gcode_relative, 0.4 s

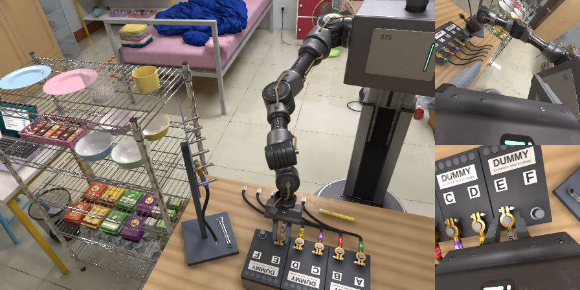R 738 -206 90, 38 6 -92, 15 -99 0, 28. L 374 131 537, 10 -86 -50, -88 -31 36, 110. Camera 1322 -12 1001, -64 -43 -64, -48 87 -11

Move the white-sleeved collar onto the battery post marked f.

T1 G91 G1 X0.6 Y-6.0 Z26.7 A0.0 B0.0 C0.0 S0.4
T2 G91 G1 X0.0 Y-0.1 Z0.0
